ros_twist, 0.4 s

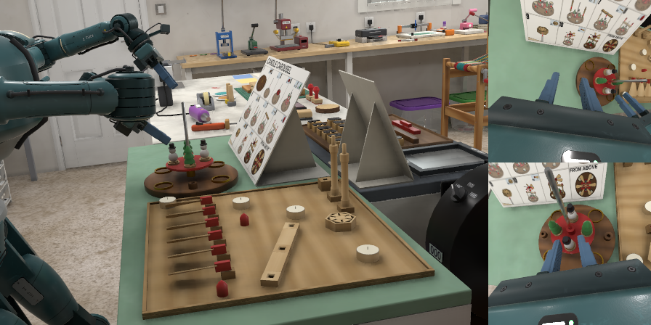R 393 143 130, 71 20 -68, 26 -97 -1, 30. L 430 379 225, 54 -24 -81, -13 -97 20, 38. Base. Camera 429 -1167 450, 12 95 -29, 99 -14 -8

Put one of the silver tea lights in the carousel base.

right_twist: {linear: {x: 0.010, y: -0.201, z: 0.099}, angular: {x: 0.14, y: 0.31, z: -0.13}}
right_gripper: {position: 0.030}
left_twist: {linear: {x: 0.000, y: 0.000, z: 0.000}, angular: {x: 0.00, y: 0.00, z: 0.00}}
left_gripper: {position: 0.038}
cmd_vel: {linear: {x: 0.000, y: 0.000}, angular: {z: 0.000}}
